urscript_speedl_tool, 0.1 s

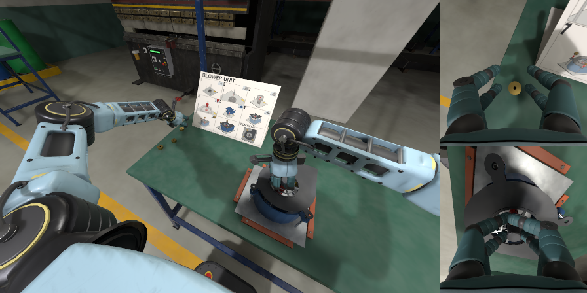R 192 422 252, 17 99 -1, 8 0 100, 0, tips 19 -10 127, 19 -2 121, -19 18 131, -19 -17 131. L -222 500 671, 9 76 64, 99 0 -14, 41, tips 18 29 131, 19 -28 131, -19 -28 131, -19 28 131. Base. Head 27 46. Camera 551, 0 72 69, 100 0 0

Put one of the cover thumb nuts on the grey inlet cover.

speedl(in_tool([0.007, 0.002, 0.010, 0.00, 0.00, 0.00]), a=5) # right
rq_move(255) # right
set_thumb([0.000, 0.000, 0.000]) # right
set_index([0.000, 0.000, 0.000]) # right
set_middle([0.000, 0.000, 0.000]) # right
set_ring([0.000, 0.000, 0.000]) # right
speedl(in_tool([-0.025, 0.010, 0.033, 0.00, 0.00, 0.00]), a=5) # left
rq_move(162) # left
set_thumb([0.000, 0.000, 0.000]) # left
set_index([0.000, 0.000, 0.000]) # left
set_middle([0.000, 0.000, 0.000]) # left
set_ring([0.000, 0.000, 0.000]) # left
set_base([0.000, 0.000, 0.00])
set_head([0.00, 0.00])
